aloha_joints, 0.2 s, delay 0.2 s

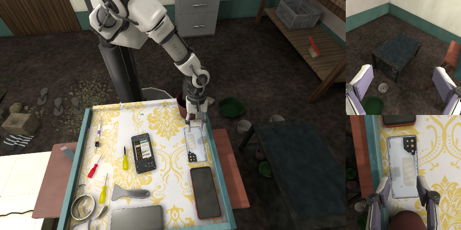R joints 138 29 104 -71 -36 -75, 550 -474 944, 13 -30 -94, -92 -39 0, 46. L joints 167 45 116 55 -15 74, 591 319 1180, 72 -54 -43, -54 -83 14, 96. Torso joints 655. Camera 615 -863 1562, -23 54 -81, 94 34 -3
[2.909, 0.780, 2.027, 0.959, -0.256, 1.288, 1.00, 2.404, 0.504, 1.813, -1.234, -0.632, -1.302, 0.48, 0.655]

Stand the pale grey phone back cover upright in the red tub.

[2.910, 0.781, 2.028, 0.958, -0.255, 1.289, 1.00, 2.283, 0.513, 1.780, -1.501, -0.587, -1.097, 0.48, 0.655]
